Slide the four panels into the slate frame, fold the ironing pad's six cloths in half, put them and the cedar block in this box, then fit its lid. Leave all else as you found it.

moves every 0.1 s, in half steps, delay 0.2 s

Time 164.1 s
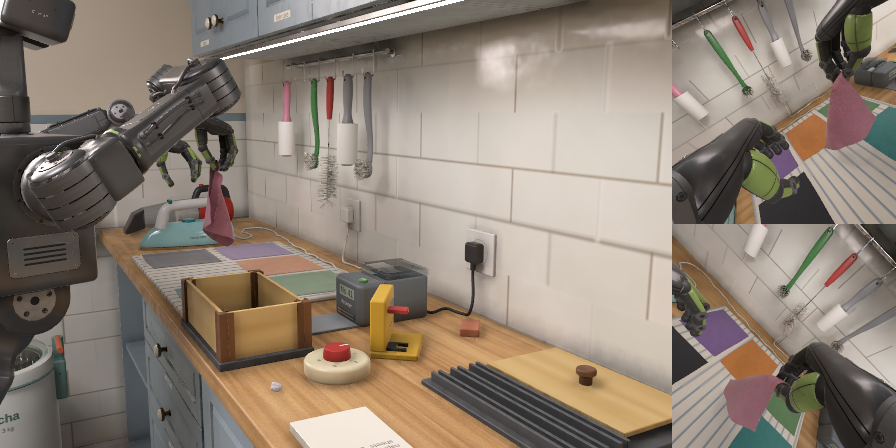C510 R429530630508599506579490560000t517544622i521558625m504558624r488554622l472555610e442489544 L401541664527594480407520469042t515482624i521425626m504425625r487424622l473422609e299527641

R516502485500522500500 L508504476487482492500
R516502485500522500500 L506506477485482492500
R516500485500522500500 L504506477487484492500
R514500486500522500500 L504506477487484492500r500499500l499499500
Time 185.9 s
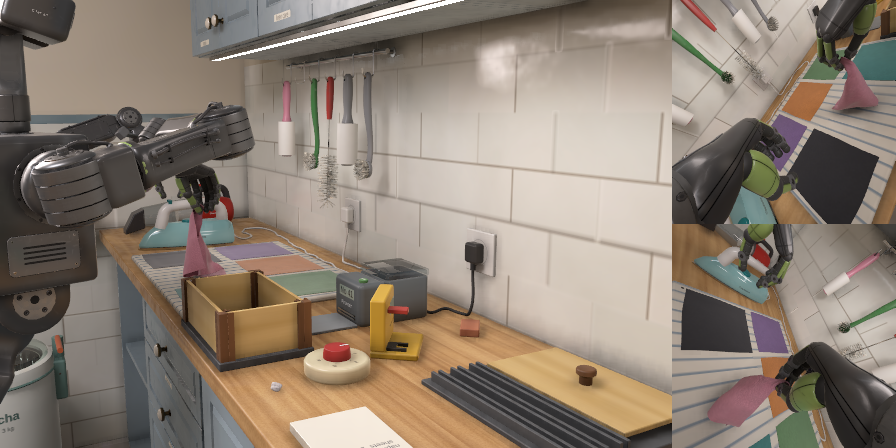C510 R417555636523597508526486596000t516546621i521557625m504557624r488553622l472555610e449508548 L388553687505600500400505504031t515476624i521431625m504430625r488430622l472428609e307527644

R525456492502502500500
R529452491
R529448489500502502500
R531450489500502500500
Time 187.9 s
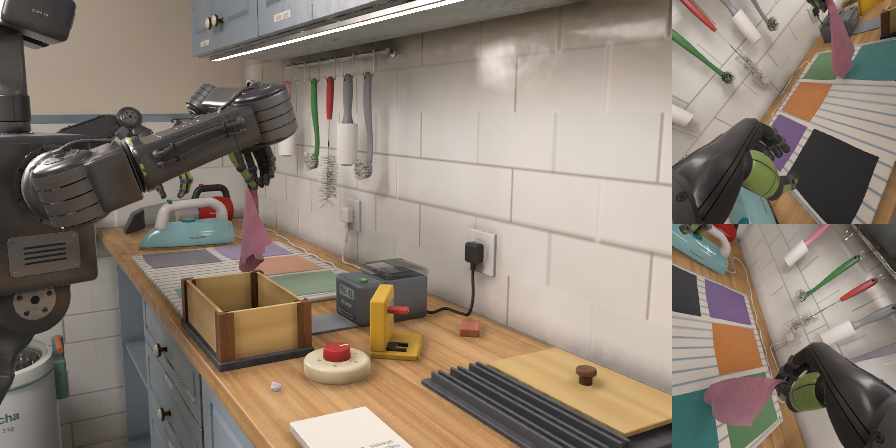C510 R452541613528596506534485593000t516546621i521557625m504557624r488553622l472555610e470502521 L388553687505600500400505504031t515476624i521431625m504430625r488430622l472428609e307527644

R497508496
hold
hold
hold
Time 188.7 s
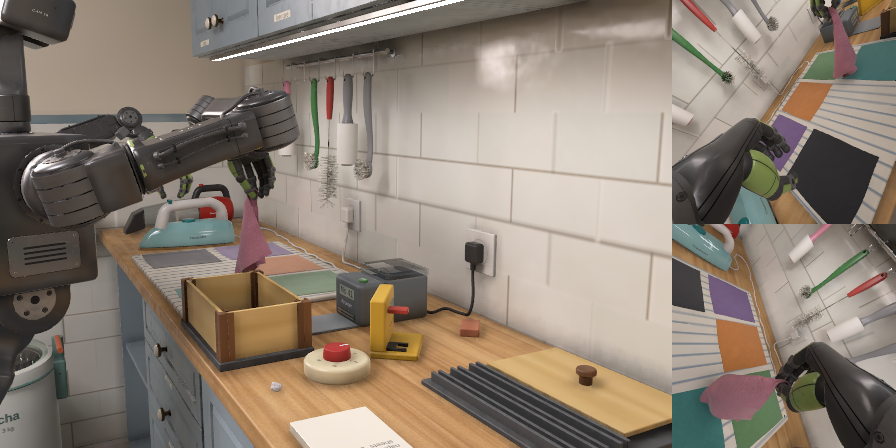C510 R452545613528596505534485593000t516546621i521557625m504557624r488553622l472555610e471503521 L388553687505600500400505504031t515476624i521431625m504430625r488430622l472428609e307527644

hold
hold
hold
hold
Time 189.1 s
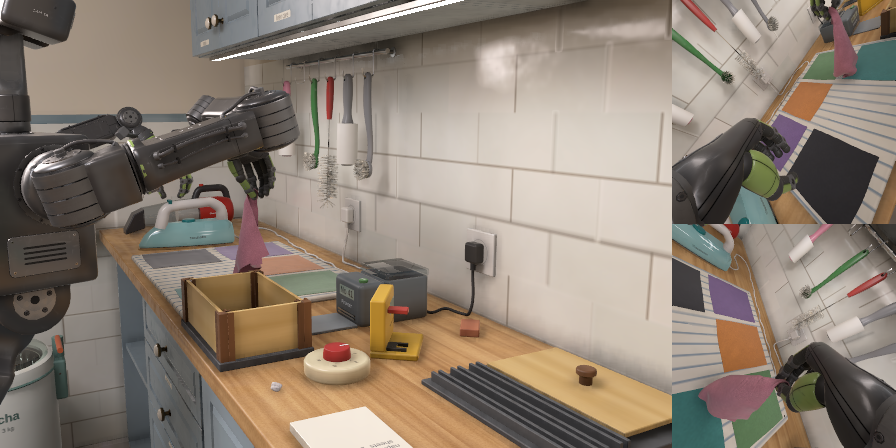C510 R452545613528596505534485593000t516546621i521557625m504557624r488553622l472555610e471503521 L388553687505600500400505504031t515476624i521431625m504430625r488430622l472428609e307527644

hold
hold
hold
R494498499
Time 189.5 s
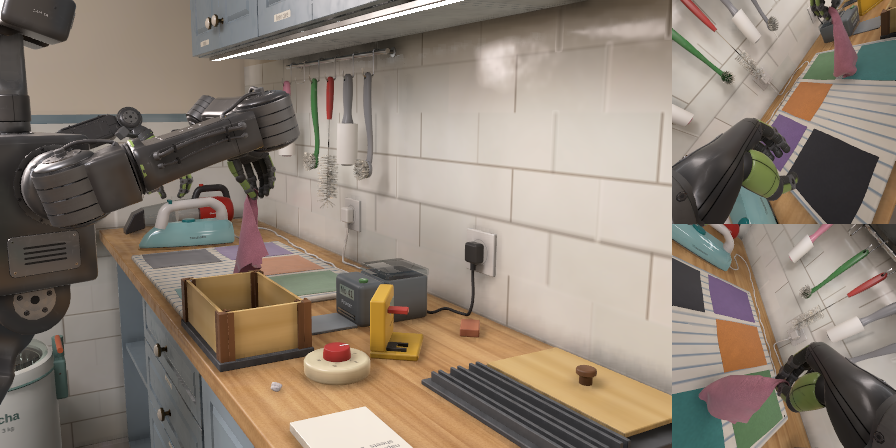C510 R452545613528596505534485593000t516546621i521557625m504557624r488553622l472555610e471503521 L388553687505600500400505504031t515476624i521431625m504430625r488430622l472428609e307527644

R488498504
R479498509
R472498515
R464498518500498498500
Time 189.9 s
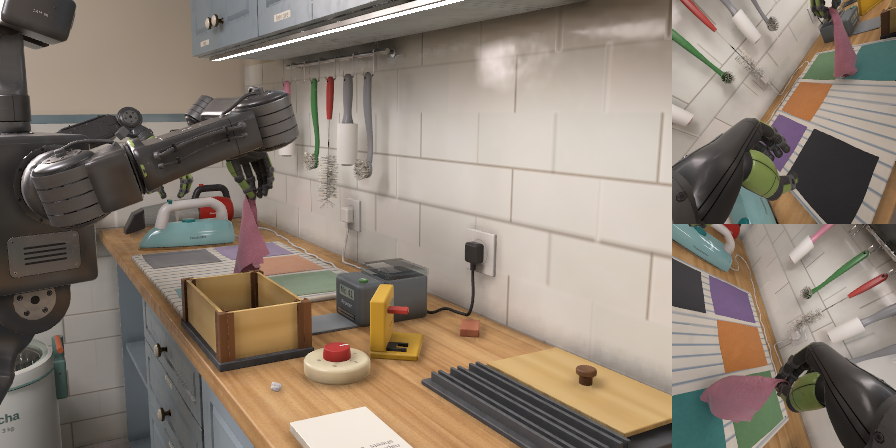C510 R450545615528596505534485593000t516546621i521557625m504557624r488553622l472555610e469503523 L388553687505600500400505504031t515476624i521431625m504430625r488430622l472428609e307527644

R459498521500496498500
R457498523
R459498523500498500500
R459498521500496502500
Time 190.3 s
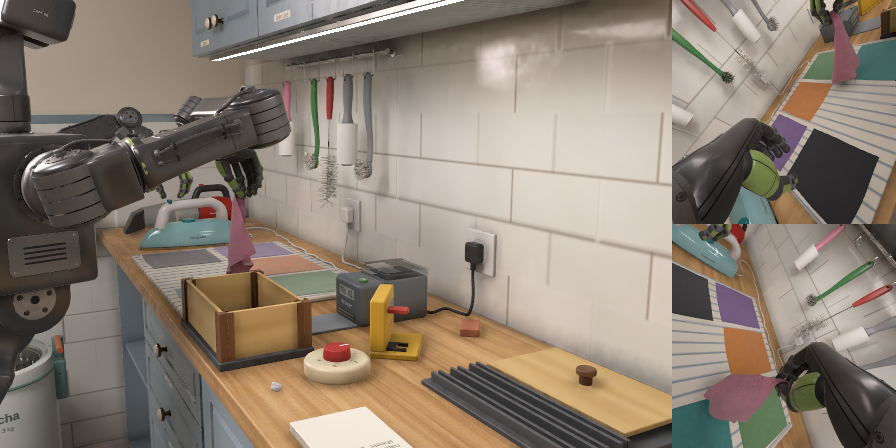C510 R441545620529596505533485593000t516546621i521557625m504557624r488553622l472555610e464502530 L388553687505600500400505504031t515476624i521431625m504430625r488430622l472428609e307527644

R457500521
R456506519502496502500
R458510517502496502500
R458514515503496504500
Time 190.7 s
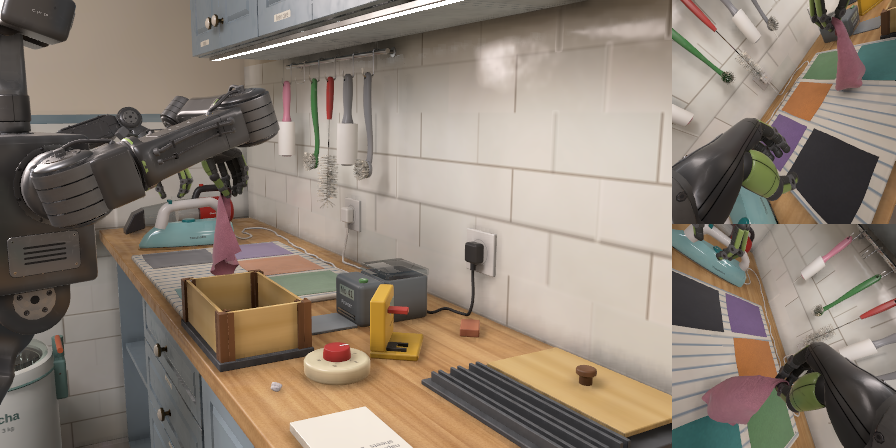C510 R433545625528596506531485594000t516546621i521557625m504557624r488553622l472555610e459502537 L388553687505600500400505504031t515476624i521431625m504430625r488430622l472428609e307527644

R458516515501496504500
R460516515501496504500
R459516513503496504500
R459518513503496504500e478522526
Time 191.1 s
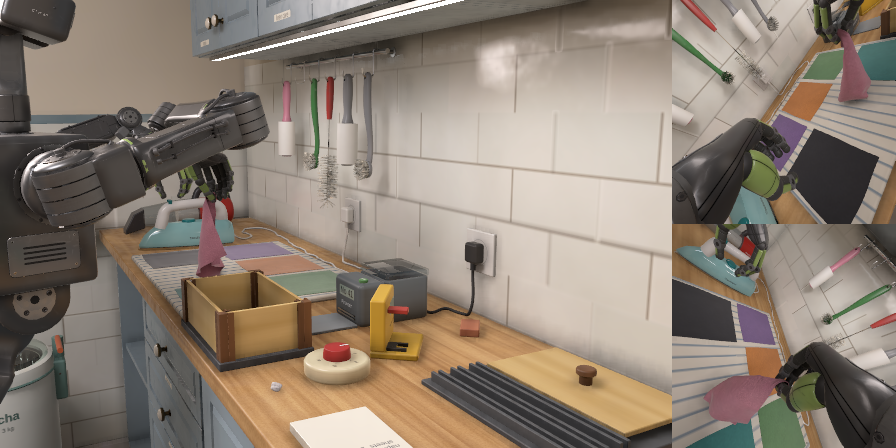C510 R423549629525597508528485595000t516546621i521557625m504557624r488553622l472555610e454504543 L388553687505600500400505504031t515476624i521431625m504430625r488430622l472428609e307527644

R462522514501496504500
R464526514499494504500
R463528512499494504500
R465528512501496504500
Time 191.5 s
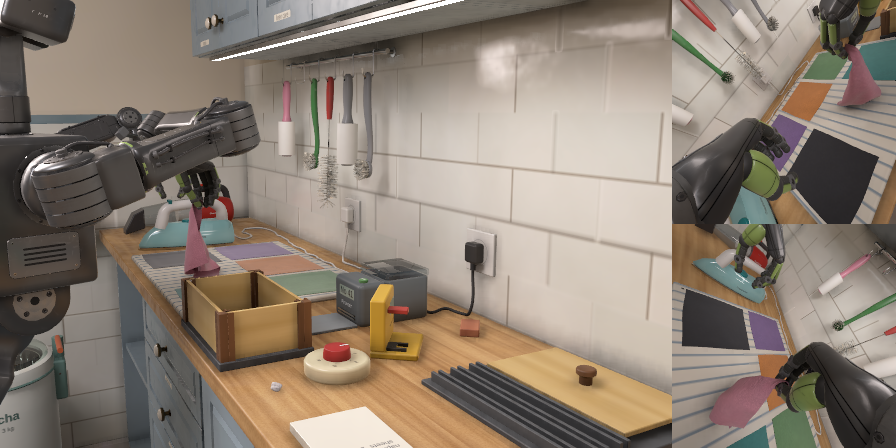C510 R415554633522597509526486596000t516546621i521557625m504557624r488553622l472555610e450508547 L388553687505600500400505504031t515476624i521431625m504430625r488430622l472428609e307528644

R467528511501496504500
R468530513499496504500
R468532513499496504500
R471534511501496504500e481538519
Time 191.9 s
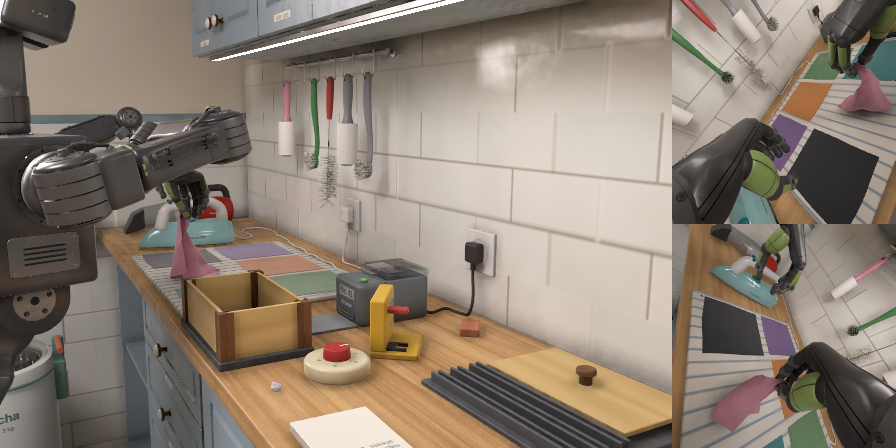C510 R408561636519598508523487597000t516546621i521557625m504557624r488553622l472555610e445512552 L388553687505600500400505504031t515476624i521431625m504430625r488430622l472428609e307528644

R473536510501496504500e484550517
R477538510501496504500e484546515
R475538510501494504500e482536513 Le500494500
R479534507499494504500
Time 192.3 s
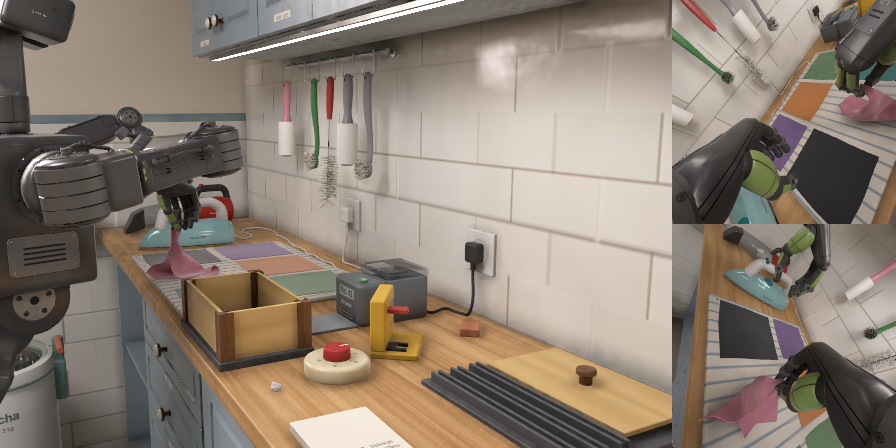C510 R401569640516598508520489597000t516546621i521557625m504557624r488553622l472555610e442521555 L388553687505600500400505504031t515476624i521431625m504430625r488430622l472428609e307528644

R483526507499496504500
R488520504501498504500e489524508
R492512501e491522506
R498504498e496516501
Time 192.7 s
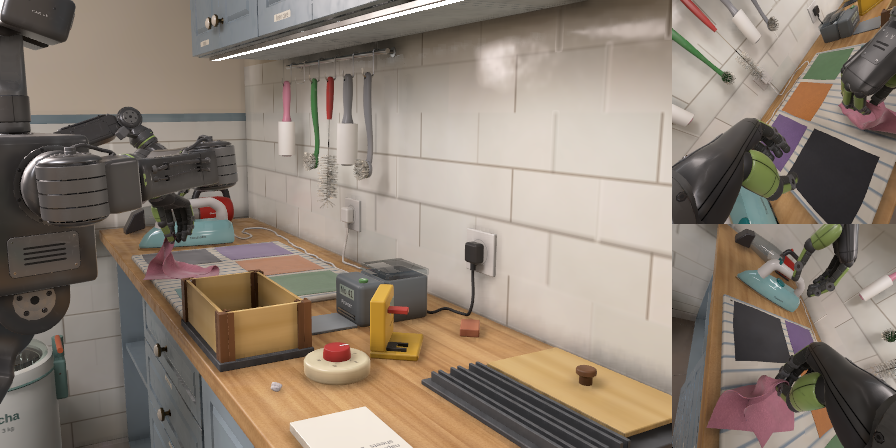C510 R397576642512599508517490598000t516546621i521557625m504557624r488553622l472555610e440526557 L388553687505600500400505504031t515476624i521431625m504430625r488430622l472428609e307527644

R499500496
hold
hold
hold
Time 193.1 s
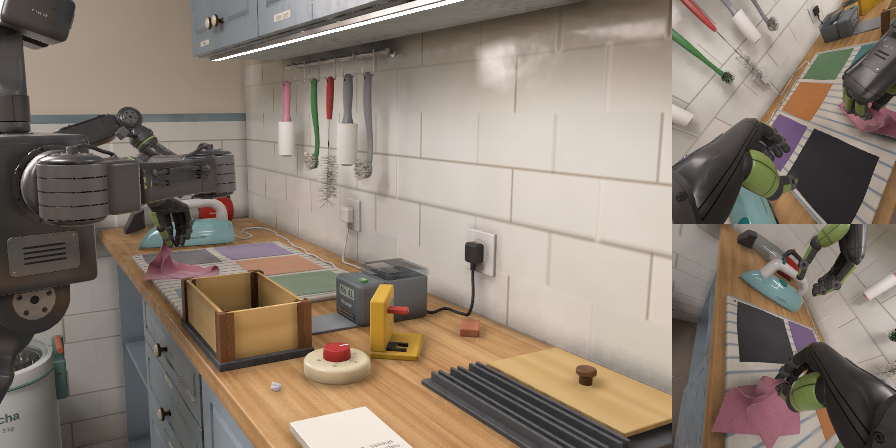C510 R396578642512599508517490598000t516546621i521557625m504557624r488553622l472555610e439528557 L388553687505600500400505504031t515476624i521431625m504430625r488430622l472428609e307527644

R496498499500498500500
R494498501
R490500504502496500500
R488502504502494500500
R488502504502496500500
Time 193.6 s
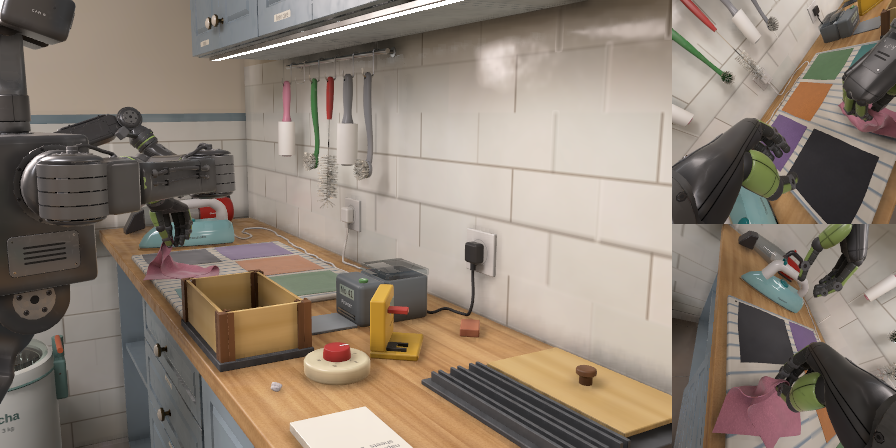C510 R396578643512599508516490598000t516546621i521557625m504557624r488553622l472555610e438528557 L388553687505600500400505504031t515476624i521431625m504430625r488430622l472428609e307527644

R488500504502496500500
R490500504502496500500
R492500501
hold
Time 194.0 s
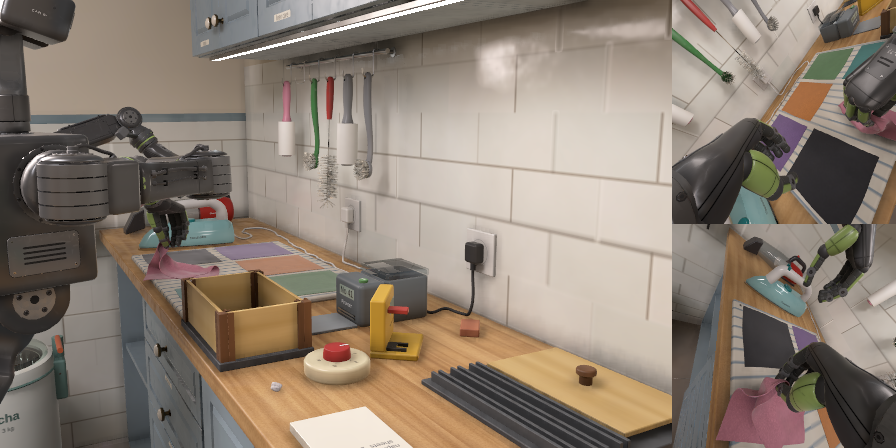C510 R393579645512599510512489599000t516546621i521557625m504557624r488553622l472555610e437529558 L388553687505600500400505504031t515476624i521431625m504430625r488430622l472428609e307527644

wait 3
Rt501508497i499492497m500499500r499502500l500501500
R500498498500498500500t500495501i499501499m500505501r499509500l500507500
Rt499481503i500510500m500512501r500510499l500514500
Rt499478503i500513500m500513501r500513500l500511500
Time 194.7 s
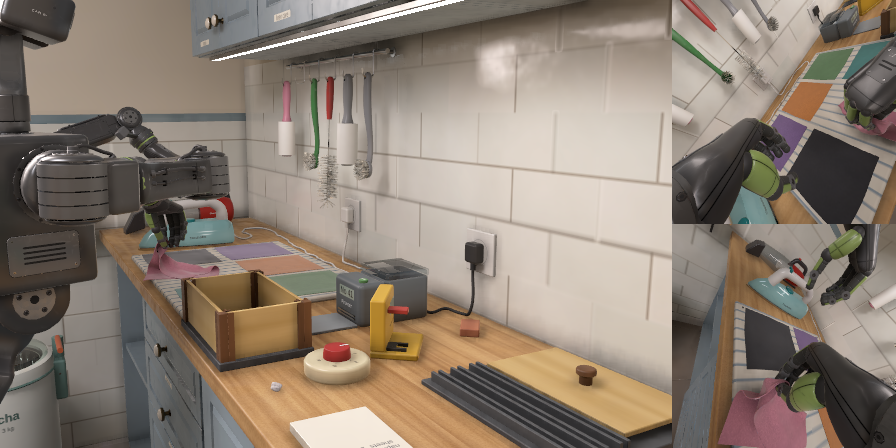C510 R392579645512599510511488599000t516546621i521557625m504557624r487554622l472556610e436529558 L388553687505600500400505504031t515476624i521431625m504430625r488430622l472428609e307527644

Rt499483502i500511501r500510500l501509500
Rl501506500
Ri500501500r500503500
hold
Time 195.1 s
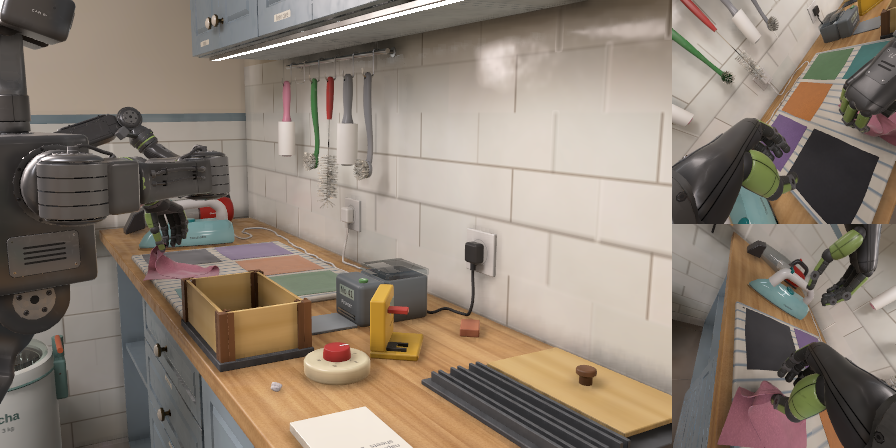C510 R392579645511599510511488599032t515524625i521570625m504570625r487570621l473571610e436529558 L388553687505600500400505504031t515476624i521431625m504430625r488430622l472428609e307527644

hold
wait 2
R505490495500502502500
R511484494
R519476493501504504500
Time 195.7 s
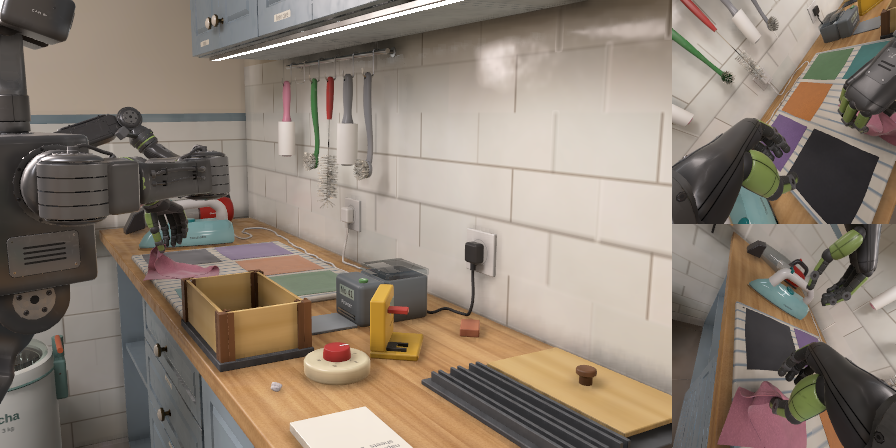C510 R393578645511599510512489599033t515523625i521570625m504571625r487571621l473573610e437529558 L388553687505600500400505504031t515476624i521431625m504430625r488430622l472428609e307527644

R525468492499506506500
R532464485499508506500
R535464476499510506500
R537470466499514506500
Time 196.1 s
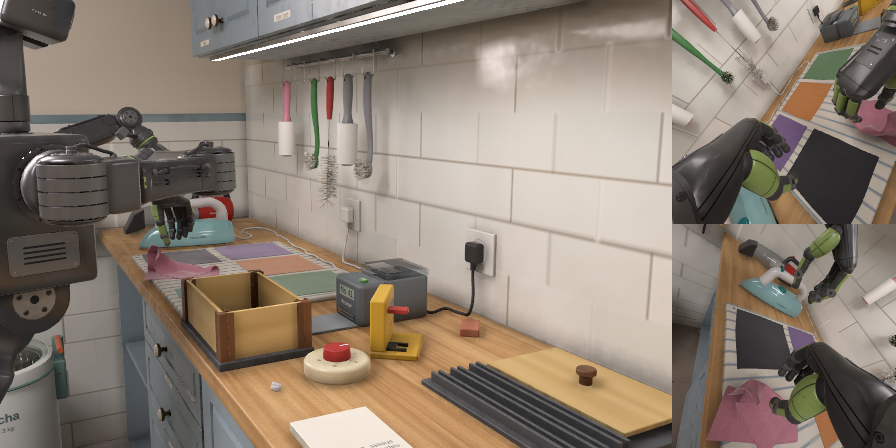C510 R398573644508599510516489598033t515523625i521570625m504571625r487571621l473573610e441526556 L388553687505600500400505504031t515476624i521431625m504430625r488430622l472428609e307527644

R534476456497518507500
R530482449497520505500
R530484447497520505500
R527486453497516505500
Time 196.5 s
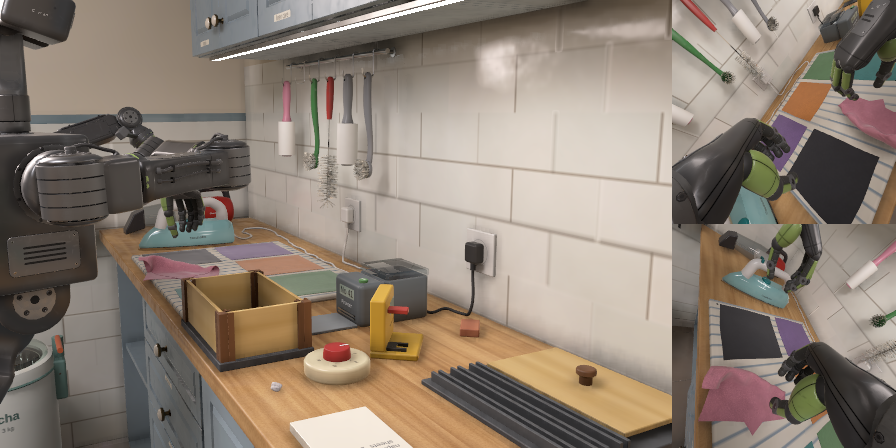C510 R406567634504600507530492595033t515523625i521570625m504571625r487571621l473573610e449523551 L388553687505600500400505504031t515476624i521431625m504430625r488430622l472428609e307527644

R524488462496514503500e520504485
R518490471498510502500e513502490
R509494480498506502500e509500493
R504496489498504500500
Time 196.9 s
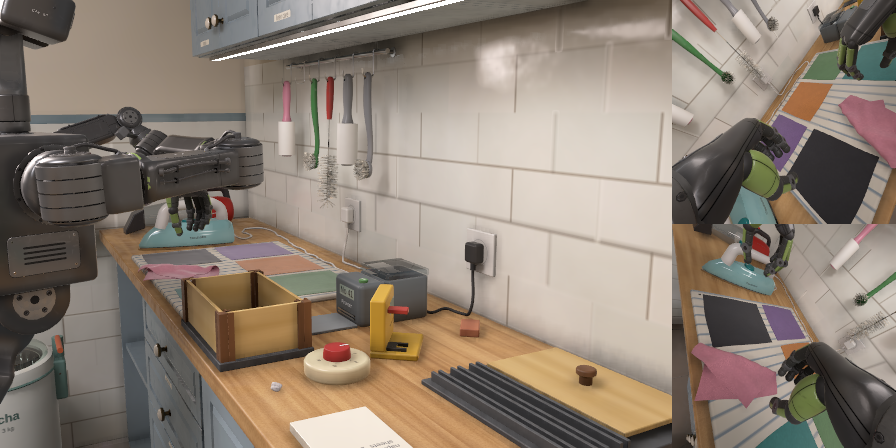C510 R410565627502600506539494592033t515523625i521570625m504571625r487571621l473573610e455522546 L388553687505600500400505504031t515476624i521431625m504430625r488430622l472428609e307527644

R501496494
hold
hold
hold
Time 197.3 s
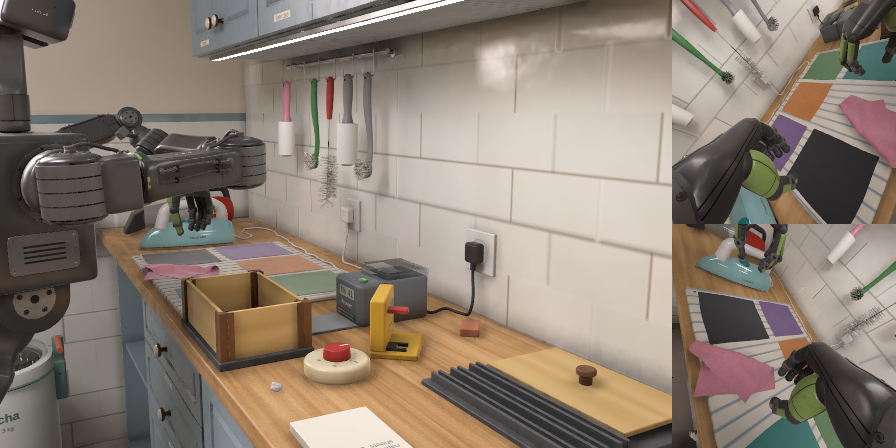C510 R411565626502600505540495591033t515523625i521570625m504571625r487571621l473573610e455522546 L388553687505600500400505504031t515476624i521431625m504430625r488430622l472428609e307526644

Rt500497501i499505502m500496498r500499500
Rt500486502i498517503m501483487r501489495l500496499
Rt500474500i496527500m502474468r502472475l505476488
Rt500471497i495527496m502481462r502473459l507466469
Rt500479497m501492471r502485457l504476459
Rm501499482r501497472l501492466
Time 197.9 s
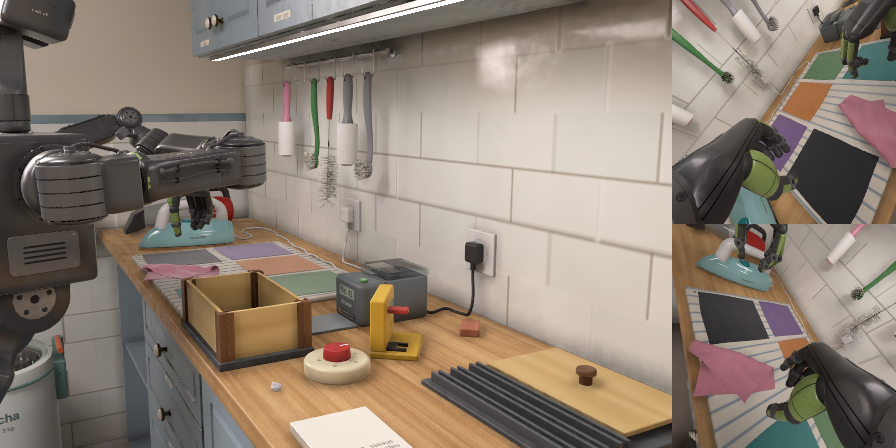C510 R411565626502600505540495591058t515498625i517598626m506545593r489543595l478547595e455522546 L388553687505600500400505504031t515476624i521431625m504430625r488430622l472428609e307526644

Rl500499485
Rm500500495r500501496l501500497
Rr500500499l501500498
hold
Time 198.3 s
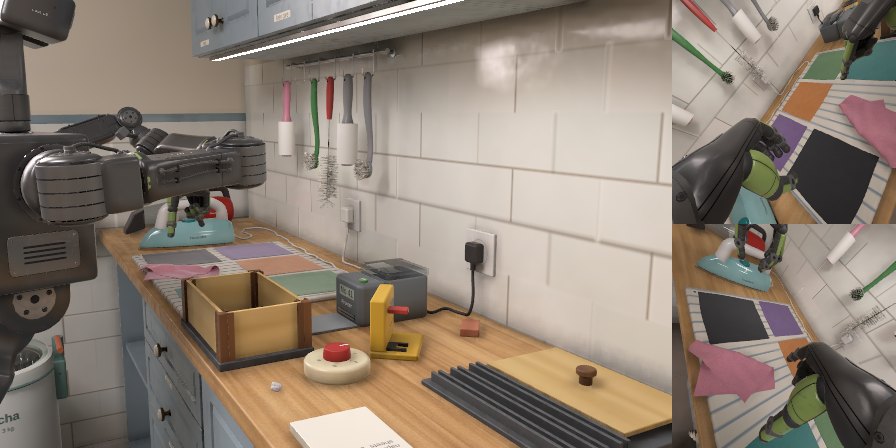C510 R411565626502600505540495591072t515488623i515605624m506544574r490540567l479539562e455522546 L388553687505600500400505504031t515476624i521431625m504430625r488430622l472428609e307526644

Rt501512502i500488502l500501497
R500500498500498500500t501517502i500483502
R502502500i500485501l500500499
R504504501500496500500t500510500i500489500
R506506501502494500500t500509500i500490500
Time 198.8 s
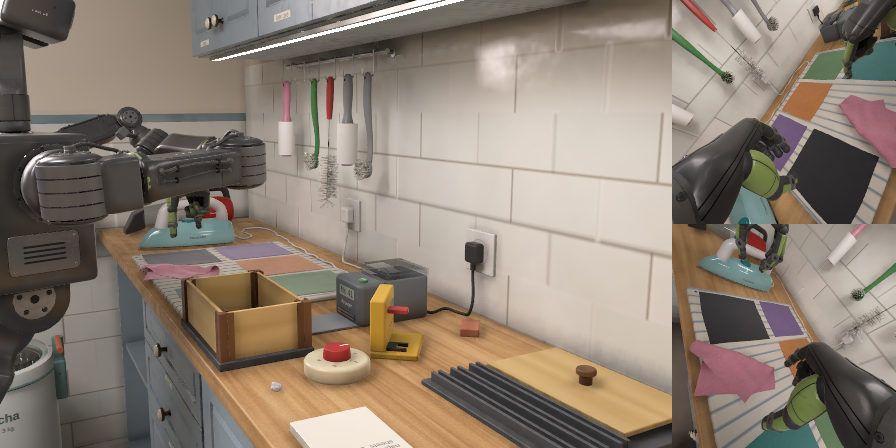C510 R411565626502600505540495592048t516503625i515589626m506544574r490540566l479539560e455522546 L388553687505600500400505504031t515476624i521431625m504430625r488430622l472428609e307526644

R509508503502492500500t500511500i500489500
R509508505500490500500t500510500i500489500
R509508505500490500500t500508500i500488500
R509508505500492500500t500509499i500494499
